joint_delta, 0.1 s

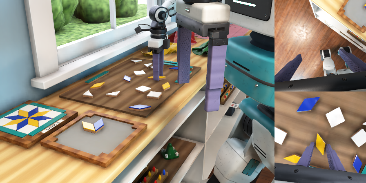R joints 83 114 -109 122 -102 67 44, 214 -504 29, 0 0 -100, -57 -82 0, 41. L joints 102 49 -80 125 108 -101 78, 340 180 251, 0 0 -100, 0 -100 0, 128. Torso joints 336. Base. Camera 571 701 485, -20 -90 -39, -97 22 -2

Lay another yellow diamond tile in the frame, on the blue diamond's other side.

R499500500500500500500484 B500500500
